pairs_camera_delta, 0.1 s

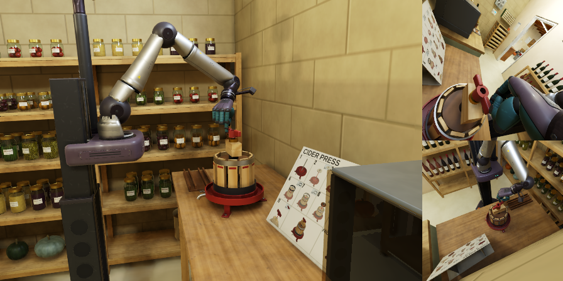R 62 -43 1226, -3 100 4, -33 2 -95, 0, tips 21 44 80, 17 49 124, 6 44 75, -10 40 67, -22 39 59. Base. Camera 515, -3 -98 -20

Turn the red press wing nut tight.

position x=+43 y=-1 z=+6 rotation rx=+0.2 ry=+0.0 rz=+0.1 thumb thumb_x=+0 thumb_y=+0 thumb_z=+0 index index_x=+0 index_y=-3 index_z=-1 middle middle_x=+0 middle_y=+0 middle_z=+0 ring ring_x=+0 ring_y=+0 ring_z=+0 little little_x=+0 little_y=+0 little_z=+0 | base forward=+0 left=+0 turn_left=+0.0
